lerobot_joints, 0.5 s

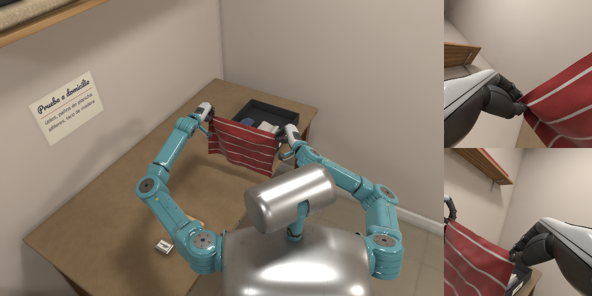R joints 75 23 -59 110 8 -67 84, 621 2 1125, 59 49 -64, 78 -13 61, 0, tips 13 40 125, 19 47 124, 5 49 126. L joints 92 46 -67 73 67 -31 13, 751 283 1128, 59 -18 -79, -75 23 -62, 0, tips 17 -42 124, 22 -55 125, 4 -52 126. Torso joints 267. Base. Camera -403 115 2006, 73 8 -68, 6 -100 -6
{"right_j1.pos": 75.2, "right_j2.pos": 22.6, "right_j3.pos": -58.8, "right_j4.pos": 109.6, "right_j5.pos": 7.6, "right_j6.pos": -66.7, "right_j7.pos": 84.1, "right_grip.pos": 0, "right_thumb_x.pos": 13.2, "right_thumb_y.pos": 39.7, "right_thumb_z.pos": 125.1, "right_index_x.pos": 19.5, "right_index_y.pos": 46.8, "right_index_z.pos": 124.4, "right_middle_x.pos": 4.6, "right_middle_y.pos": 48.8, "right_middle_z.pos": 125.5, "left_j1.pos": 92.3, "left_j2.pos": 46.4, "left_j3.pos": -67.5, "left_j4.pos": 72.7, "left_j5.pos": 66.9, "left_j6.pos": -30.9, "left_j7.pos": 13.0, "left_grip.pos": 0, "left_thumb_x.pos": 16.7, "left_thumb_y.pos": -42.5, "left_thumb_z.pos": 123.9, "left_index_x.pos": 21.8, "left_index_y.pos": -55.2, "left_index_z.pos": 124.9, "left_middle_x.pos": 4.3, "left_middle_y.pos": -51.6, "left_middle_z.pos": 125.6, "t1.pos": 267.3, "forward.pos": 0.0, "left.pos": 0.0, "turn_left.pos": 0.0}

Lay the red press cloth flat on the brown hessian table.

{"right_j1.pos": 75.1, "right_j2.pos": 16.1, "right_j3.pos": -62.1, "right_j4.pos": 103.0, "right_j5.pos": 3.4, "right_j6.pos": -68.7, "right_j7.pos": 87.0, "right_grip.pos": 0, "right_thumb_x.pos": 16.1, "right_thumb_y.pos": 56.2, "right_thumb_z.pos": 119.2, "right_index_x.pos": 19.4, "right_index_y.pos": 38.3, "right_index_z.pos": 121.0, "right_middle_x.pos": 4.9, "right_middle_y.pos": 43.6, "right_middle_z.pos": 122.6, "left_j1.pos": 91.6, "left_j2.pos": 39.0, "left_j3.pos": -64.5, "left_j4.pos": 53.1, "left_j5.pos": 88.5, "left_j6.pos": -31.4, "left_j7.pos": -16.3, "left_grip.pos": 0, "left_thumb_x.pos": 16.8, "left_thumb_y.pos": -53.2, "left_thumb_z.pos": 119.9, "left_index_x.pos": 20.4, "left_index_y.pos": -48.5, "left_index_z.pos": 122.7, "left_middle_x.pos": 4.8, "left_middle_y.pos": -47.3, "left_middle_z.pos": 123.0, "t1.pos": 265.5, "forward.pos": 0.0, "left.pos": -0.1, "turn_left.pos": 0.0}
